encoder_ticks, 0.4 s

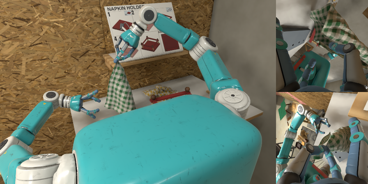R joints 102 50 -48 90 108 -81 -171, 472 -46 373, 22 59 -77, -39 -68 -63, 0, tips 0 4 118, 75 0 122, 0 9 124, -76 0 122. L joints 59 39 -40 73 -44 78 -1, 492 79 140, -32 -92 -24, 90 -38 24, 45, tips 0 29 124, 96 0 108, 0 -29 124, -94 0 111. Torso joints 381. Base. Camera -248 178 603, 80 -35 -49, -42 -91 -4
3209,2612,1505,3073,3279,1122,103,0,0,4,118,75,0,122,0,9,124,-76,0,122,2718,2491,1592,2878,1546,2940,2040,45,0,29,124,96,0,108,0,-29,124,-94,0,111,381,0,0,2048

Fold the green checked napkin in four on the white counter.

3209,2611,1505,3073,3280,1121,102,0,0,30,90,75,0,121,0,-35,66,-75,0,122,2714,2469,1576,2909,1527,2893,2056,45,0,29,124,96,0,108,0,-29,123,-97,0,108,381,0,0,2048
